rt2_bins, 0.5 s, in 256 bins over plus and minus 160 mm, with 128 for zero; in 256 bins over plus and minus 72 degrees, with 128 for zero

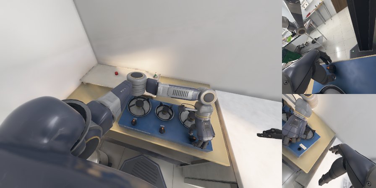R 368 -350 225, 0 0 -100, 94 34 0, 96, tips 15 -12 123, 21 106 124, 4 106 125, -13 107 122, -28 104 102. L 351 -137 89, 0 1 -100, 81 58 1, 39, tips 15 -20 124, 24 -74 125, 6 -74 125, -10 -40 66, -21 -39 60. Base. Head 28 50. Camera 102 35 610, 56 30 -77, 47 -88 0

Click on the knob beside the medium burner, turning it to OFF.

0 128 128 128 128 128 128 0 128 128 128 128 128 128 128 128 128 128 128 128 128 128 128 128 127 129 127 129 73 198 128 122 128 128 134 128 128 134 128 128 128 128 128 128 128 128 128 128 128 128
